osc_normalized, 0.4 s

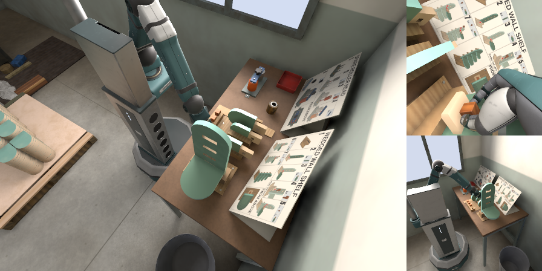R -128 -525 129, -35 -8 -93, 8 -100 5, 8, tips 16 31 124, 16 64 125, 7 45 63. Base. Camera -430 -700 900, 40 30 -87, 58 -82 -2

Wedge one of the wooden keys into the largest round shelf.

[0.000, 0.000, 0.000, 0.000, 0.000, 0.000, 0.60, -0.002, -0.079, 0.006, -0.001, 0.074, 0.006, 0.000, -0.007, 0.031, 0.000, 0.000, 0.000]
